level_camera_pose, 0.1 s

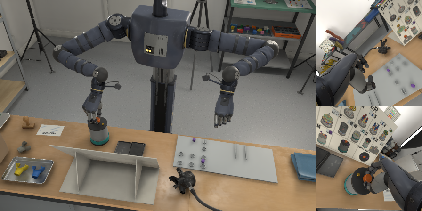R -273 970 989, 1 100 0, -37 0 -93, 20, tips 15 28 124, 24 63 125, 6 63 125, -10 40 58, -21 40 53. L 288 877 890, 0 100 0, 27 0 96, 15, tips 17 -26 107, 17 -68 108, 6 -43 74, -10 -41 66, -22 -39 60. Base. Camera 1112, 2 66 75, 100 -3 0
R432742497501600500463500407020t500500500i500500500m500500500r500500500l500500500 L572719472500600500527500596015t500500500i500500500m500500500r500500500l500500500 B500500500

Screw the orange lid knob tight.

R432742497500600500442500419006t500502500i499499499m500499499r500500501
